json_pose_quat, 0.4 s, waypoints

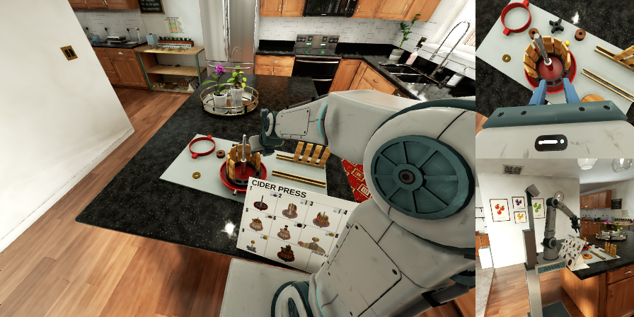R 509 182 271, 46 24 -86, 47 -88 0, 34. Base. Head 11 44. Camera 4 166 713, 71 14 -69, 19 -98 0
{"arm": {"position": [0.509, 0.182, 0.271], "rotation": [0.066, -0.935, -0.232, -0.261], "gripper": 0.034}, "base": [0.000, 0.000, 0.000], "head": [0.193, 0.768]}

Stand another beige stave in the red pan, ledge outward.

{"arm": {"position": [0.537, 0.082, 0.288], "rotation": [-0.007, -0.963, 0.031, -0.267]}}
